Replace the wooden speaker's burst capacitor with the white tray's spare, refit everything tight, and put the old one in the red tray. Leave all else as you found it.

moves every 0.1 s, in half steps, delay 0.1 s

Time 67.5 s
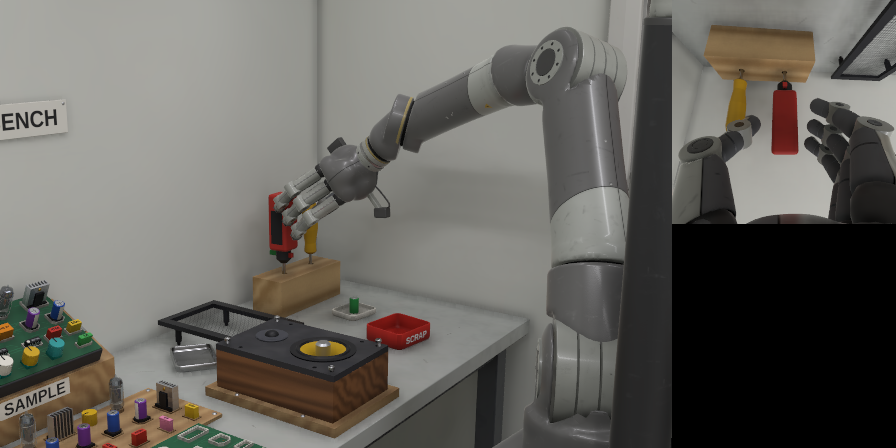C513 R485586646436565540444496417064t500456676i530543678m500542678r470542678e576515535

R503504468496500493500t500483500i500517500m500517500r500517500
R500506440491500488500t500476500i500524500m500524500r500524500
R502508415488500482500t500472500i500527500m500527500r500527500
R503510403487500479500t500471500i500525500m500528500r500528500
R504512396486500477500t500477500i500522499m500523499r500523499
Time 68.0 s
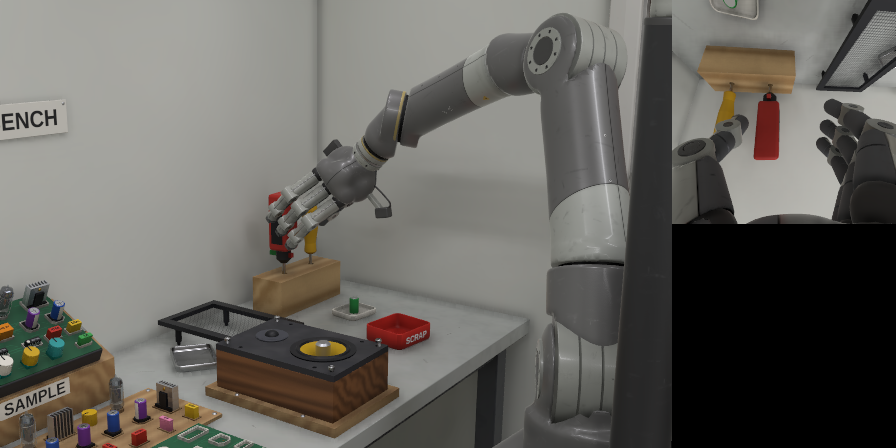C513 R486588631443574535444497417116t500430677i530570679m500570679r470570679e571507522

R504514396484502477500t500486500m500514499r500514499
R502512397484502477500t500491499i500508499
R504512396484500475500m500502500r500502500
R504512396484500475500t500497499
R502512399482500478500
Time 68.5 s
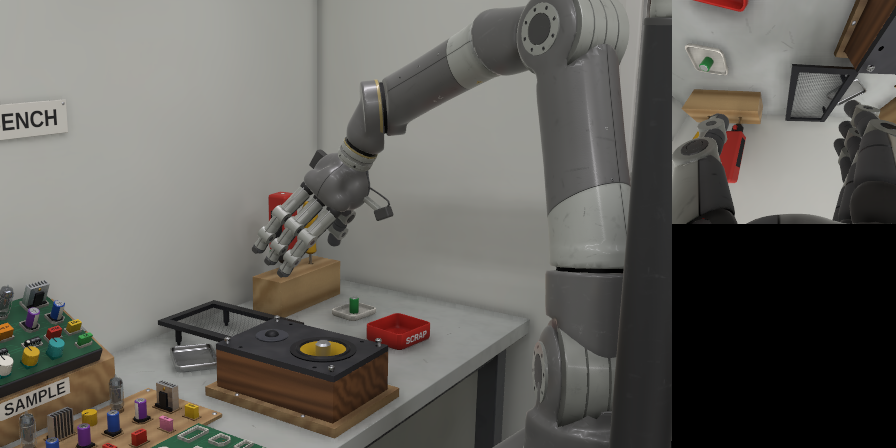C513 R487592602461589525443498418153t500410676i530588678m500589678r470589678e566501504

R502514397482500478500
R502514397484500475500
R502514397484500475500
R502514397484500477500
R502514399484500477500
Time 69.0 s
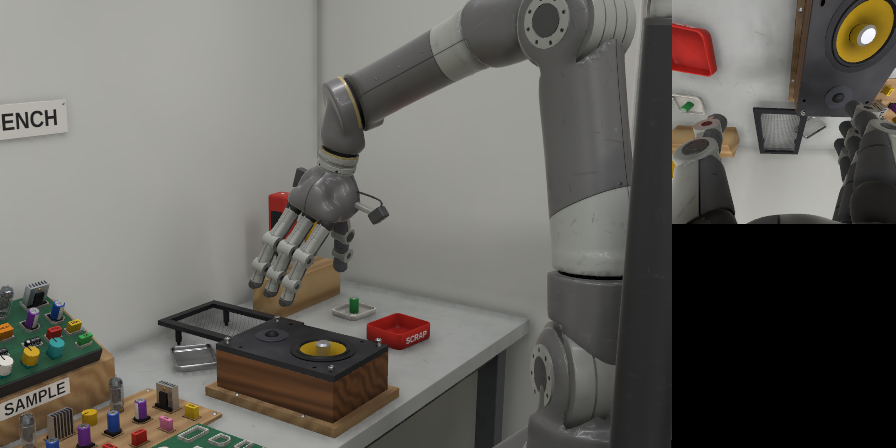C513 R489596574480597512442498419153t500409676i530589678m500589678r470589678e564499493

R502512399484498477500
R502512405485498479500
R501510428488500482500
R500506459491500490500
R500504482495500495500
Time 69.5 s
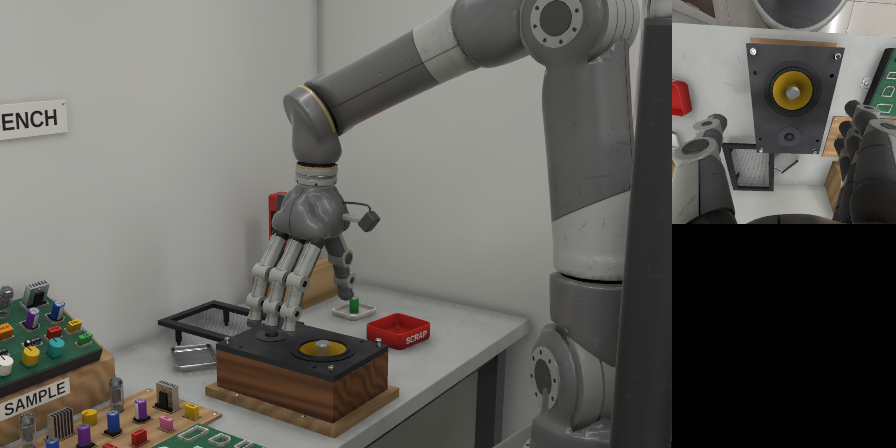C513 R490599550498600501442499419153t500409676i530589678m500589678r470589678e563498489

R500502492
R499500496498500499500
R500500498
hold
hold
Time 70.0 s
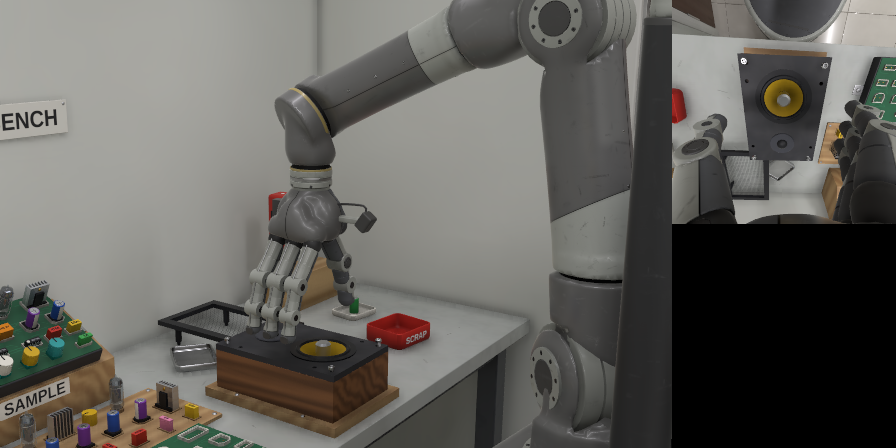C513 R490599549499600499442499419153t500409676i530589678m500589678r470589678e562498490

hold
hold
R500518500
R500538500500498500500
R500550500
R498552500
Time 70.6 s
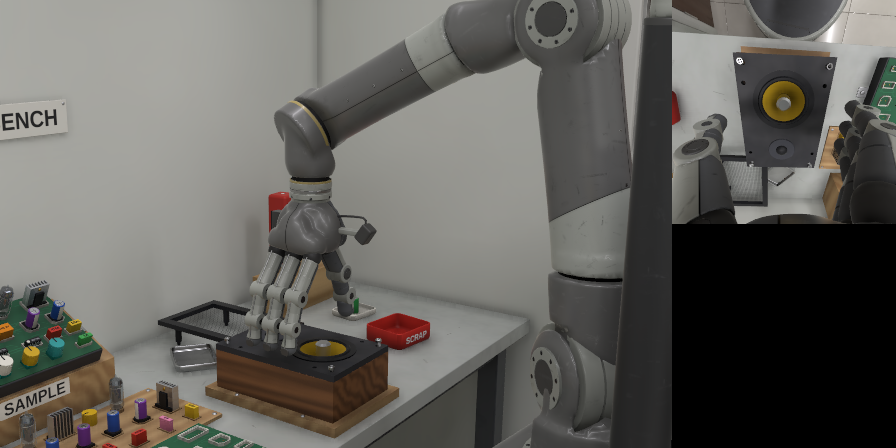C513 R490606549500600499442499418153t500409676i530589678m500589678r470589678e561499493

R500542500
R500528502
R502512500
R500504500
hold
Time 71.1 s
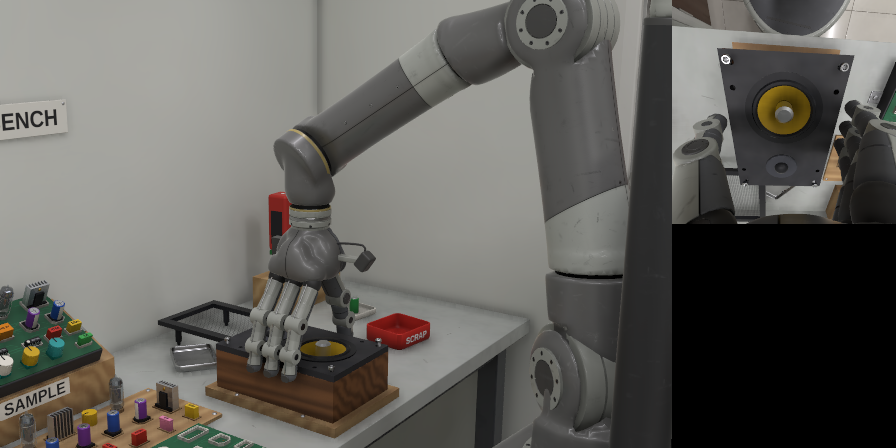C513 R490613549499600499442499418153t500409676i530589678m500589678r470589678e560499496

hold
Rt500509500i500491500m500491500r500491500
Rt500513500i500487500m500487500r500487500
Rt500512500i500488500m500488500r500488500
Rt500508500i500495500m500495500r500496500
Rt500504502i500496501m500497501r500497501
Rt500523506i500487503m500487503r500487503
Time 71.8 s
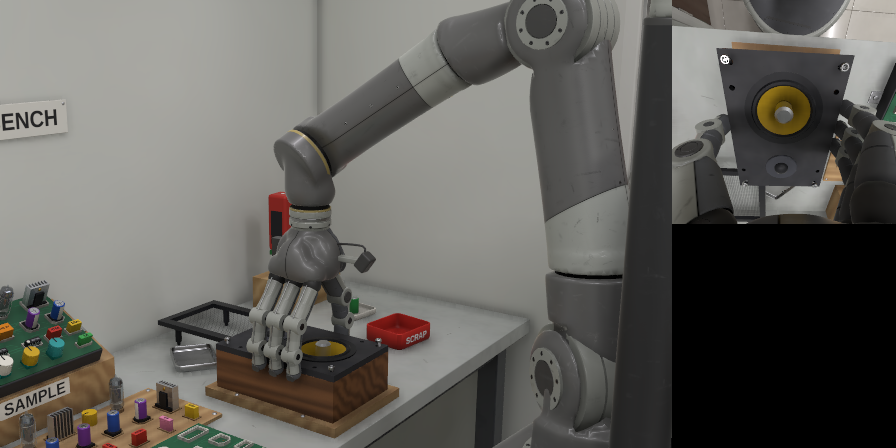C513 R490613549499600499442499418137t500418675i530578678m500578678r470578678e560500496

Rt500541505i500477504m500478504r500477504
Rt500547503i500475503m500475503r500475503
Rt500548501i500473502m500473502r500473502
Ri500473502
R500500500r500473502
R500496502
R500492502
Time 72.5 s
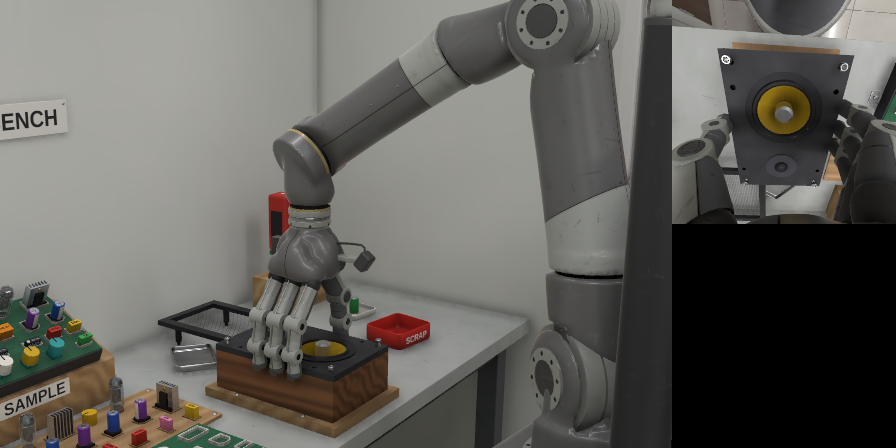C513 R490613549500600499442499418133t500420677i530576678m500576678r470576678e560499496

R500488502
R500484500
R500484500
R500486500
R500486500
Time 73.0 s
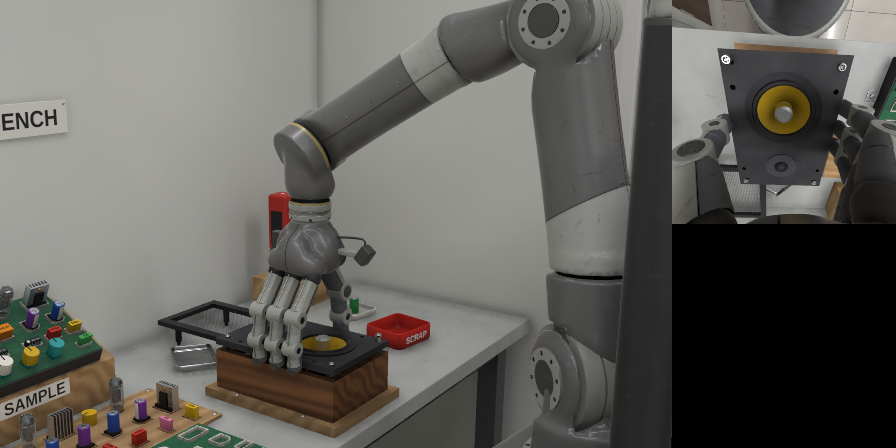C513 R490610549500600499442499418134t500420677i530576678m500576678r470576678e561499495

hold
hold
hold
R500474500
R500452500
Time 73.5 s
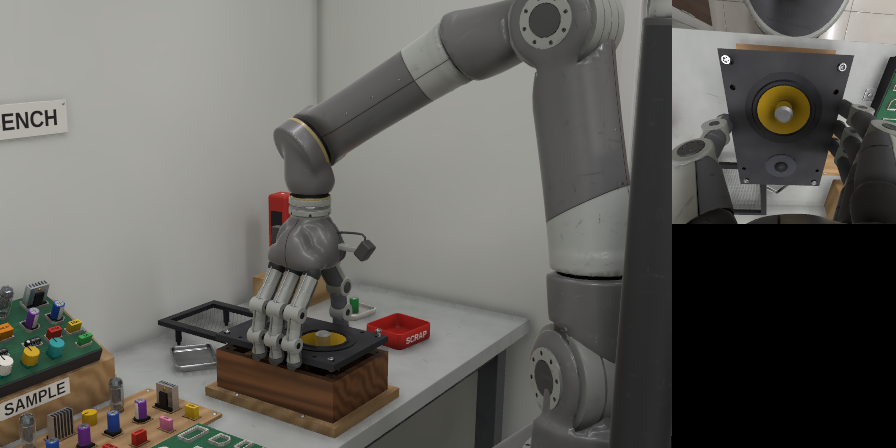C513 R490609549500600499442499418134t500420677i530576678m500576678r470576678e561499493

R496448507499508496500
R489460515494520491500
R482474527488536486500
R477480534484546483500
R474484537480550484500
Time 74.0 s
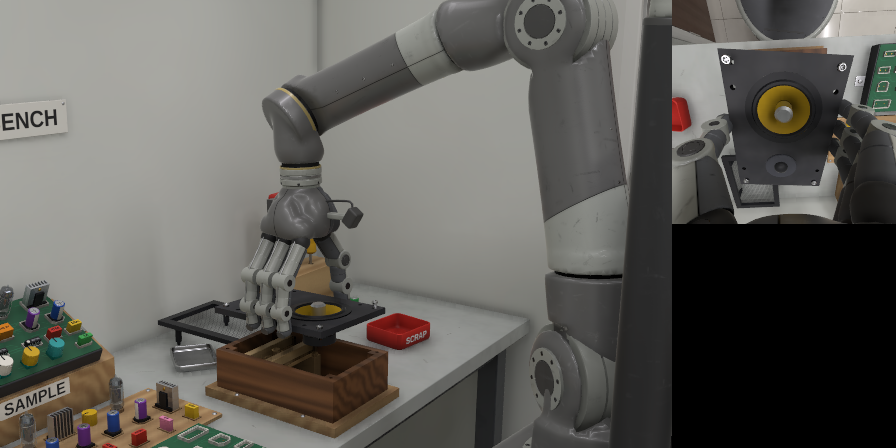C513 R487598553506599492427499431134t500420677i530576678m500576678r470576678e557502504

R476484537478550487500
R478484536478550487500
R478484536477548489500
R478486538476548493500
R480484538476550495500
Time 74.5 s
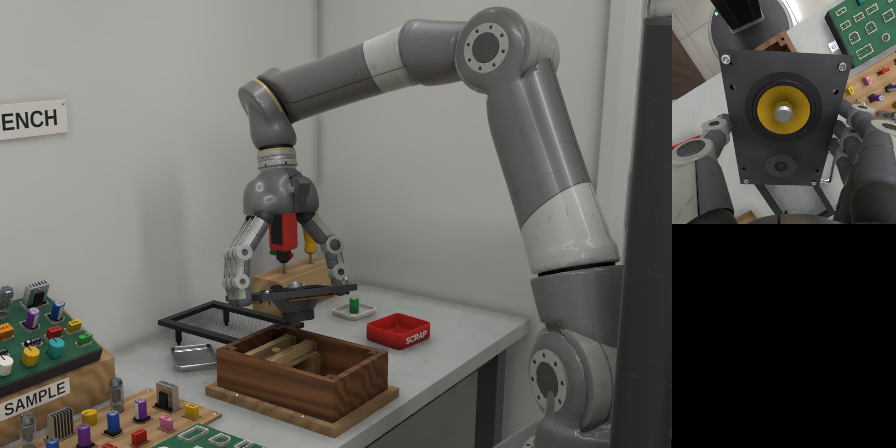C513 R480594562509594467404500473134t500420677i530576678m500576678r470576678e548512525

R480484538475550498500
R480484536475550500500e500534553
R482484537476550502500
R484484535477550506500
R482488535479550507500
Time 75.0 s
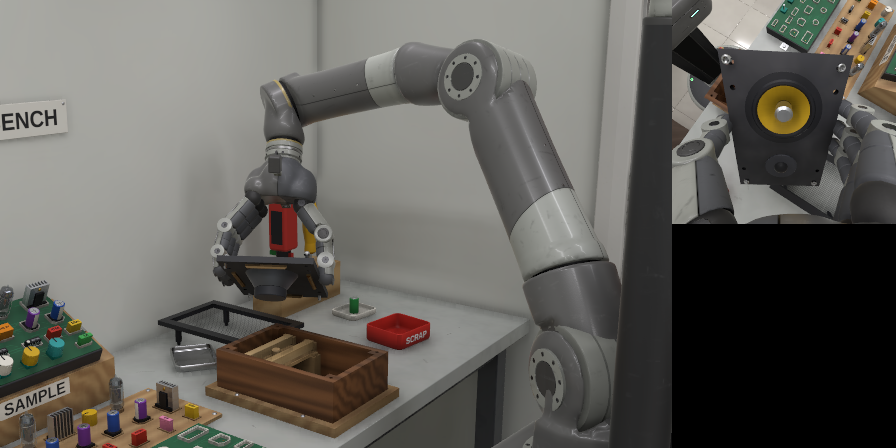C513 R475590572489583446402500521134t500420677i530576678m500576678r470576678e548520537

R480490536483552508500
R480492536489556507500
R479494534497556505500
R479496534502556501500
R479500534505556497500
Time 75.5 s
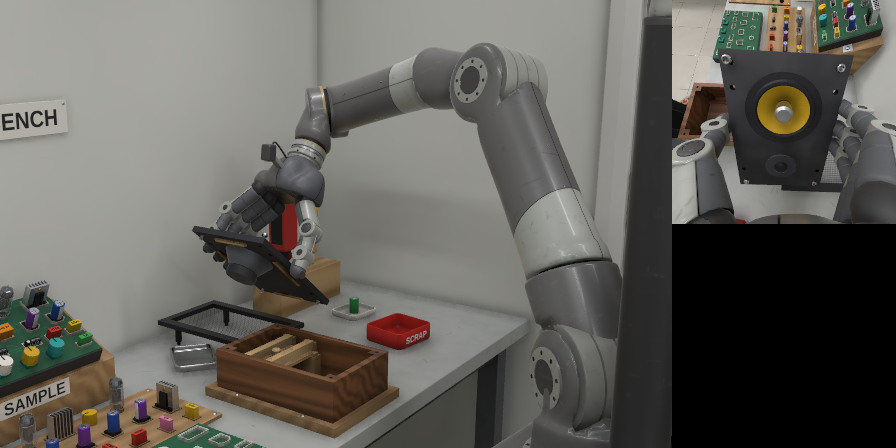C513 R469589581460576449422501562134t500419677i530576678m500576678r470576678e552519537

R479502532507556494500
R476504530510556489500
R476506528511554485500
R476506528510552483500
R476506530508554484500
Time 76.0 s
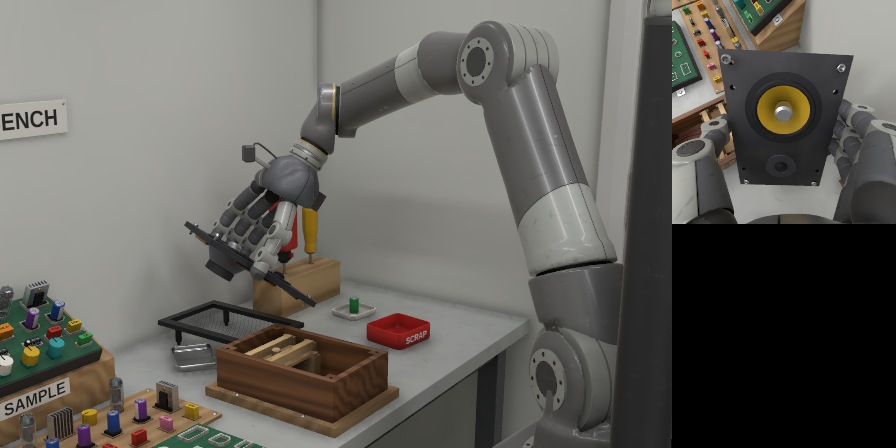C513 R461591592447583482469501595134t500419677i530576678m500576678r470576678e550511523

R474504531506554484500
R474506531504554483500
R473506533502554481500
R473506533500552482500
R473508533498552482500
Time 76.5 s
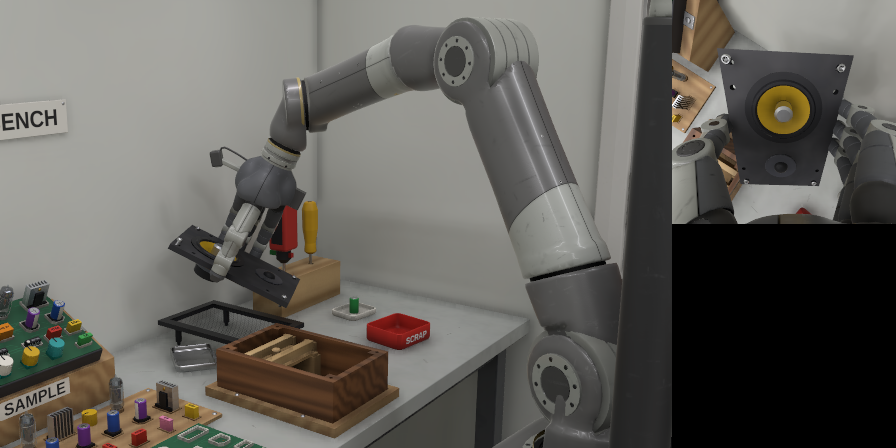C513 R455594602460591507520501598134t500419677i530576678m500576678r470576678e540512520

R473518533498552482500
R473534531496548484500
R480556521498532490500
R492570510501516496500
R501558504
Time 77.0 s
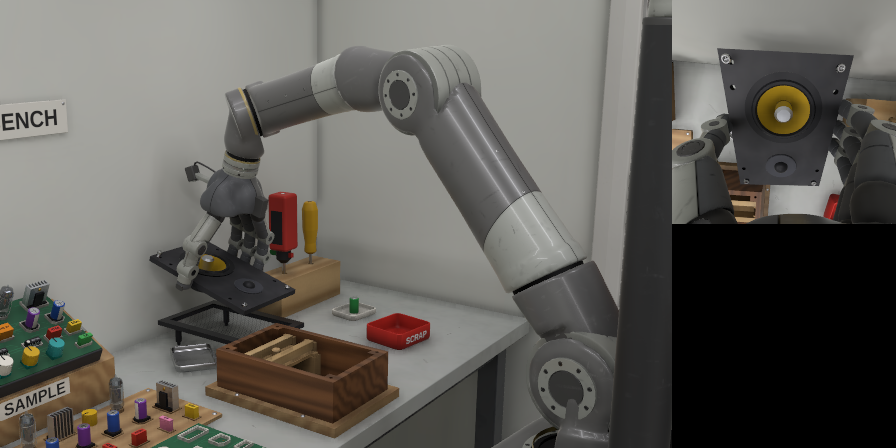C513 R449605609477596516558500582134t500419677i530576678m500576678r470576678e525521523

R500538500500500500500
R502514500
R501500498
hold
hold
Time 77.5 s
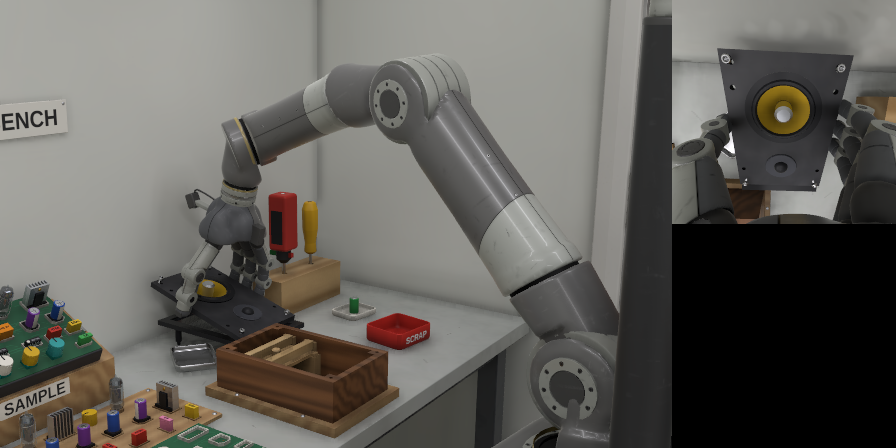C513 R449613610478596516559500581134t500419677i530576678m500576678r470576678e525522524

R500500498t500535503i500480502m500480502r500480502
Rt500512502i500493501m500493501r500493501
Rt500499500i500501500m500501500r500501500
Rt500498500i500502500m500502500r500502500
Rt500497500i500503500m500503500r500503500
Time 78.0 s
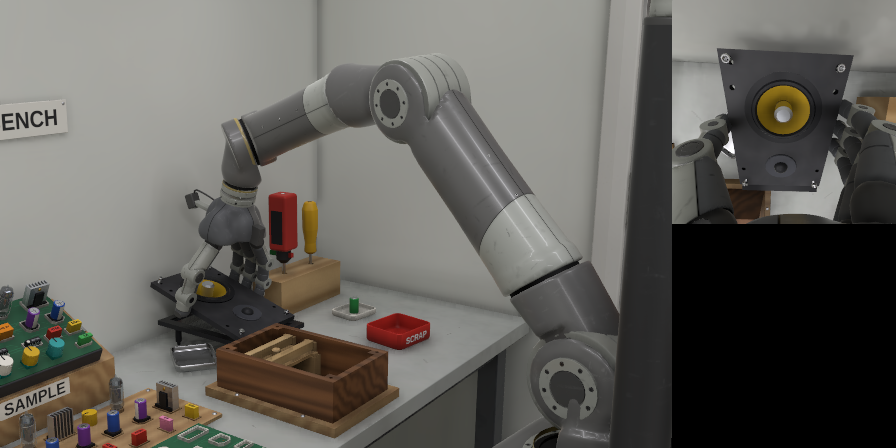C513 R449613610478596517558500581137t500417676i530577678m500577678r470578678e525522524

Rt500497500i500504500m500504500r500504500
Rt500493500i500509500m500509500r500509500
Rr500507500
Rt500497500
hold
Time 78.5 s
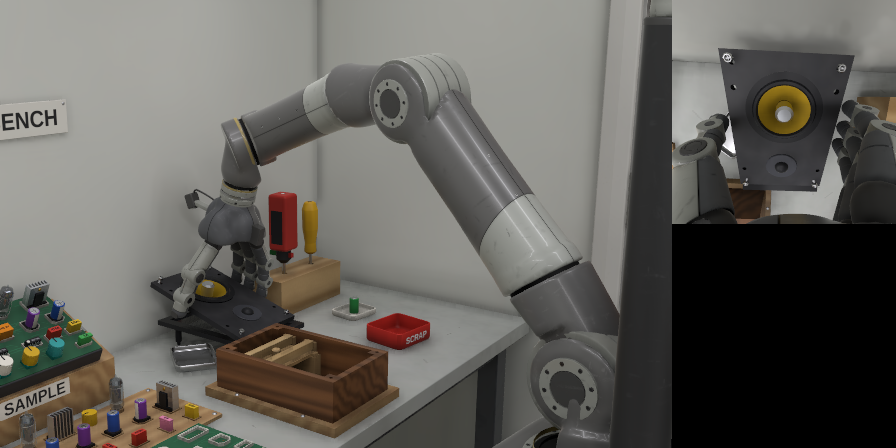C513 R449613609478596516558500581153t500410676i530587678m500587678r470587678e525522524

R502496501
R500476500
R501458498500498500500
R509458487501488498500
R521470474501476494500
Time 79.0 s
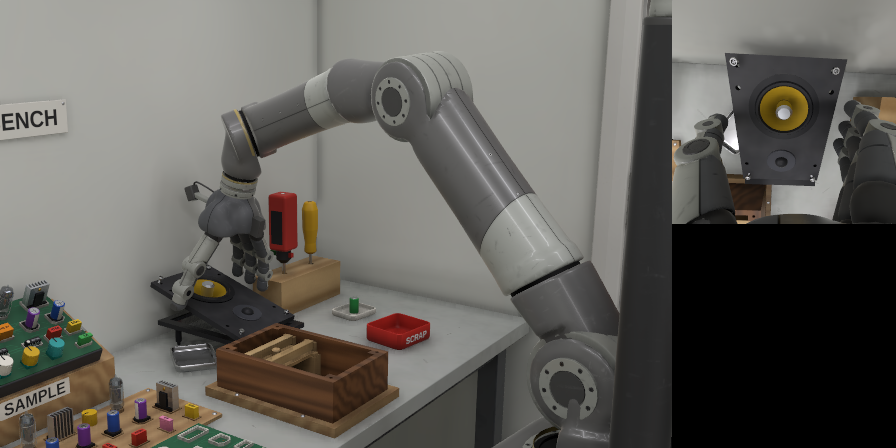C513 R449607609477596516557499582153t500410676i530588678m500588678r470587678e526520522

R532484455500460490500
R545494438501446487500
R551498430505438486500
R551498430505436486500
R551498430507436486500
